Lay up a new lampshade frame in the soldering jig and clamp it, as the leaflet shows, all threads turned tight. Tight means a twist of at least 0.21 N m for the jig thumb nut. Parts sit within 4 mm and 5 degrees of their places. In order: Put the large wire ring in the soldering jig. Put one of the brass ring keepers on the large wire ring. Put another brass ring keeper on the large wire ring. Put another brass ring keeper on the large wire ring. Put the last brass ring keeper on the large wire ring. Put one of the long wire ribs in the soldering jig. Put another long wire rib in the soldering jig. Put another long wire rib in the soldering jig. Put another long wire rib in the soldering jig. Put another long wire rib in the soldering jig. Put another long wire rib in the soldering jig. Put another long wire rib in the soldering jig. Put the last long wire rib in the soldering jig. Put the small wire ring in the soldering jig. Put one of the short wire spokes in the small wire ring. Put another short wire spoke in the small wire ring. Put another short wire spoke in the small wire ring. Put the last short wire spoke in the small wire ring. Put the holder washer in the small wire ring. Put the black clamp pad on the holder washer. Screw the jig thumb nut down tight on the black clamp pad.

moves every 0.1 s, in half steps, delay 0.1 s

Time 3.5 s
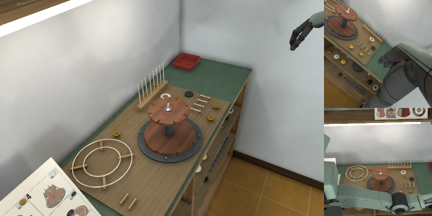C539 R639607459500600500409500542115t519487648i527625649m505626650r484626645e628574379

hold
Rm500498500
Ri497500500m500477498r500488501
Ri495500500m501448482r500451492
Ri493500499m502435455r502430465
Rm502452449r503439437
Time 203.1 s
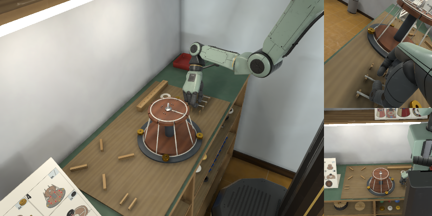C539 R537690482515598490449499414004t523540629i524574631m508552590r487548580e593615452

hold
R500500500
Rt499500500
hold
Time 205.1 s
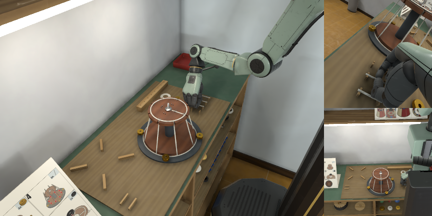C539 R537690482516598491449500414000t522546628i525563630m508552586r487549577e593615452

Rm500500497r500501497
Rm500500497
Rt500503498i500497498r500501498
hold
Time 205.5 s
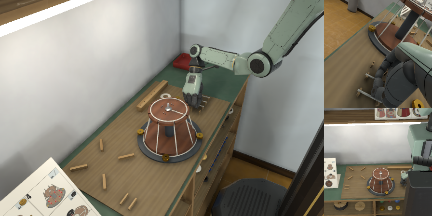C539 R537690482516598491449500414000t522546629i525562631m508552582r486550573e593615452

hold
R500490500
R500472500
R489450499501506504500
R476434496500512510500t501504498m500501498r500500499
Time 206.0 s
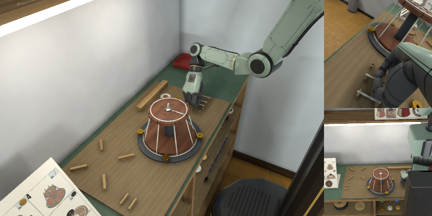C539 R536686482515598491448500414000t522546628i525562630m508552582r486550573e594616451

R461424491499516513500t501505498i501496498m500501497r500501498
R449422486499520511500
R441424478500518506500t501506497i501495497m500500497r500501497
R437428470499514502500
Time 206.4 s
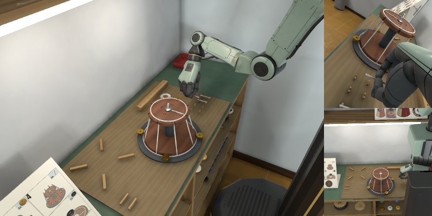C539 R527670479506599490438496422000t522547628i525563631m508553579r486551571e595617448

R433432463498510500500
R432436457498508499500m500501498r500501498
R432444449497504495500
R434452440496498493500
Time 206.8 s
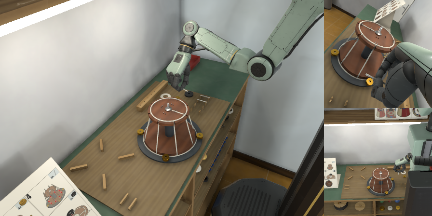C539 R512655471506599489432496426000t522547628i525563631m508554576r486552568e588615448

R436460433497492495500
R439468427497490495500
R443478419499486494500
R448486414499482496500
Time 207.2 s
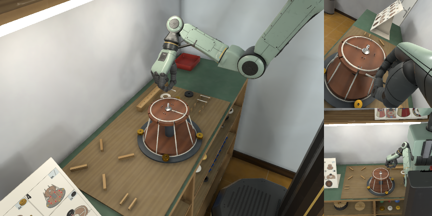C539 R499647456513599488437499422000t522547628i525563631m508554576r486552567e577612447

R457498420500482500500
R469508433500484502500
R481520457500490502500
R494530483
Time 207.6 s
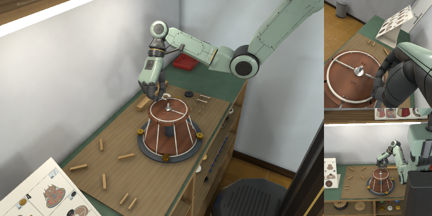C539 R490647439515598491448501415000t522547628i525563631m508554576r486552567e571610443

R501528498
hold
hold
hold
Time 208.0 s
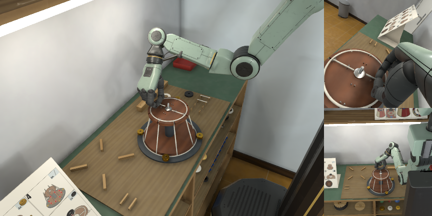C539 R490651438515598491448500415000t522547628i525563631m508554576r486552567e572610443

R498500500
R498506500
R498510500
R500512500
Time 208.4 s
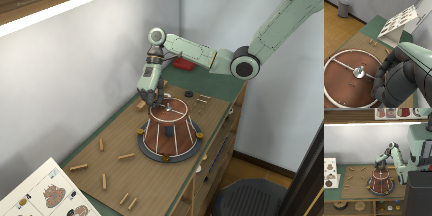C539 R490652438515598491448500415000t522547628i525563631m508554576r486552567e572610443

R500510500
R500508500
hold
hold
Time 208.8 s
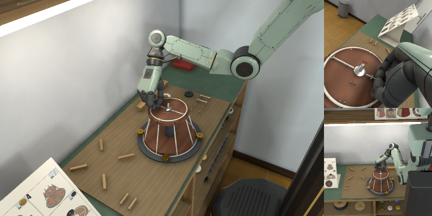C539 R490654439515598491448500415000t522546628i525562630m508554576r486552567e572610443

Rt501503499i501497499
Rt499500500i500499500
R500502500t500499500i500501500
hold
Rt500498500i500502500
